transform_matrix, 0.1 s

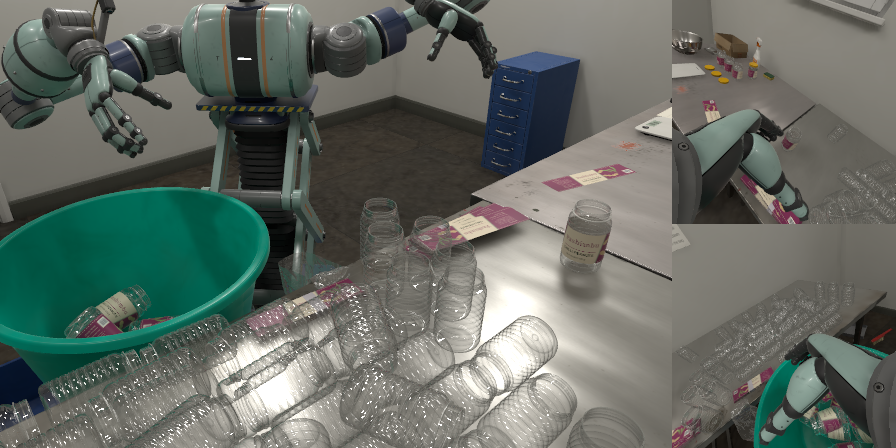R 549 -47 1056, -12 74 -66, 98 -3 -21, 96, tips 15 -12 123, 21 106 124, 4 106 125, -13 107 122. L 319 474 1106, 76 -1 -65, 15 -97 19, 96, tips 15 12 123, 21 -106 124, 4 -106 125, -13 -107 122. Camera 1375 351 1353, -86 -10 -50, -10 99 -2
right matrix: 0.178 0.977 -0.120 0.549 0.667 -0.030 0.744 -0.047 0.723 -0.213 -0.657 1.056; gripper: 0.096; thumb: 0.015 -0.012 0.123; index: 0.021 0.106 0.124; middle: 0.004 0.106 0.125; ring: -0.013 0.107 0.122
left matrix: 0.634 0.145 0.760 0.319 0.239 -0.971 -0.014 0.474 0.736 0.191 -0.650 1.106; gripper: 0.096; thumb: 0.015 0.012 0.123; index: 0.021 -0.106 0.124; middle: 0.004 -0.106 0.125; ring: -0.013 -0.107 0.122

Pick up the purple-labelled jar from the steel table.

right matrix: 0.178 0.977 -0.120 0.548 0.667 -0.030 0.744 -0.047 0.723 -0.213 -0.657 1.056
left matrix: 0.634 0.145 0.760 0.319 0.239 -0.971 -0.014 0.474 0.736 0.191 -0.650 1.105
